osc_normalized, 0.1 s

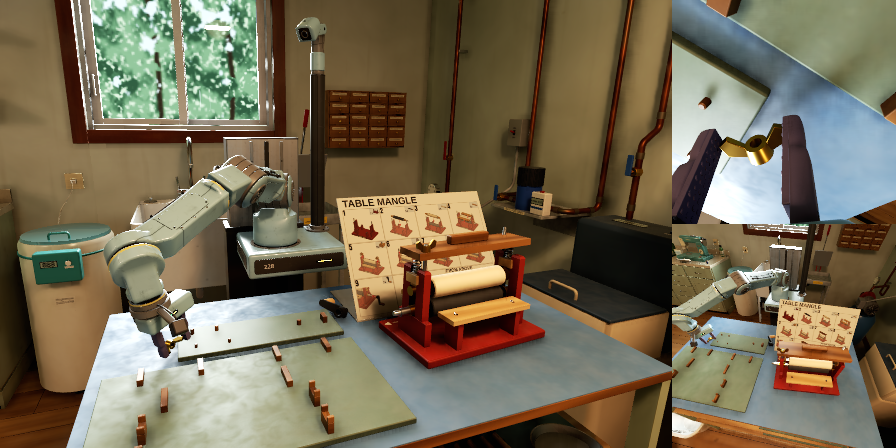R 634 -334 29, -10 18 -98, 66 -73 -20, 44. Base. Camera 1432 -284 454, -91 33 -23, 34 94 1

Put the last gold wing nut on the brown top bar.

[0.001, 0.000, 0.029, 0.000, 0.000, 0.000, 0.04, 0.000, 0.000, 0.000]
